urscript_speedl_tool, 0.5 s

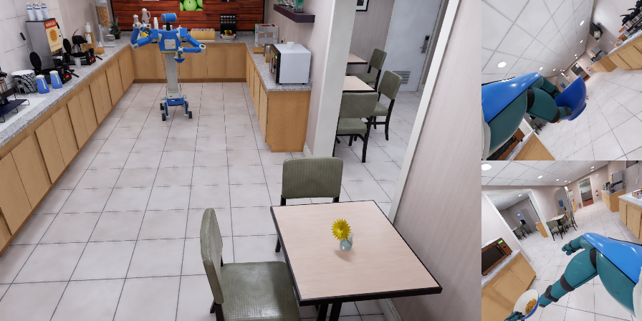R -1164 658 4570, 88 47 1, 1 -1 -100, 96, tips 15 -12 123, 21 106 124, 4 106 125. L -830 990 4642, 8 72 -69, -8 69 72, 0, tips 16 -38 124, 21 -53 125, 3 -53 125. Base. Camera 2000, 0 49 87, 100 -1 0

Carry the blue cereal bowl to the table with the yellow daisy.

speedl(in_tool([0.001, 0.000, 0.001, 0.00, -0.01, 0.00]), a=5) # right
rq_move(0) # right
set_thumb([0.000, 0.000, 0.000]) # right
set_index([0.000, 0.000, 0.000]) # right
set_middle([0.000, 0.000, 0.000]) # right
speedl(in_tool([-0.001, 0.000, 0.000, 0.00, 0.00, 0.00]), a=5) # left
rq_move(254) # left
set_thumb([0.000, 0.000, 0.000]) # left
set_index([0.000, 0.000, 0.000]) # left
set_middle([0.000, 0.000, 0.000]) # left
set_base([0.065, 0.052, 0.102])
